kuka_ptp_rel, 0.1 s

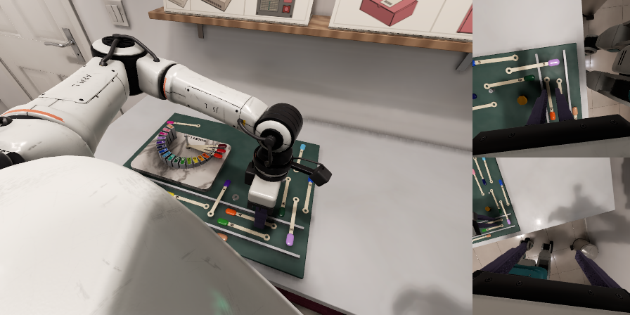R joints 117 42 -79 117 -58 105 -99, 326 -152 301, 0 0 -100, 0 -100 0, 128. L joints 87 50 -98 124 -94 82 8, 345 178 42, -6 -2 -100, -92 -40 7, 21. Torso joints 392. Base. Camera 128 55 502, 50 48 -72, 69 -73 0

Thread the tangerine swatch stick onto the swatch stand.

L: PTP_REL {A1 -0.51, A2 -0.10, A3 -0.21, A4 -0.43, A5 -0.16, A6 -0.36, A7 -0.22}
L: GRIP(13.9)
